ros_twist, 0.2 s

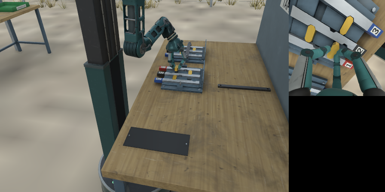R 211 194 58, 4 -14 -99, -100 -9 -3, 11, tips 0 -28 152, 6 3 151, -6 3 149. Base. Camera 457 -950 651, -30 77 -56, 94 33 -4

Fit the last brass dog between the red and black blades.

twist: {linear: {x: 0.000, y: 0.000, z: 0.000}, angular: {x: 0.00, y: 0.00, z: 0.00}}
gripper: {position: 0.000}
thumb: {thumb_x: 0.000, thumb_y: 0.000, thumb_z: 0.000}
index: {index_x: 0.003, index_y: 0.005, index_z: 0.000}
middle: {middle_x: 0.000, middle_y: 0.000, middle_z: -0.005}
cmd_vel: {linear: {x: 0.000, y: 0.000}, angular: {z: 0.00}}
